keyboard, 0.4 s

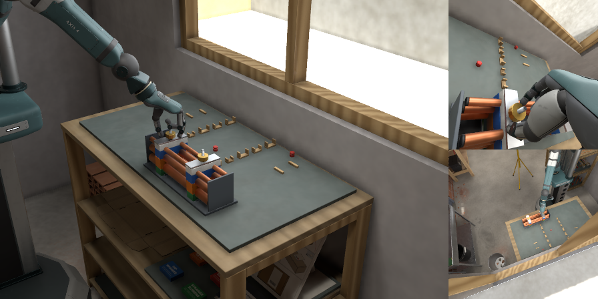R -164 708 1418, -1 100 0, 100 1 -4, 23, tips 15 21 124, 15 74 125, 7 44 74. Base. Camera 853, 0 47 88, 100 1 0

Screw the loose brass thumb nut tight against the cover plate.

> d1 w3 index 0 -2 0
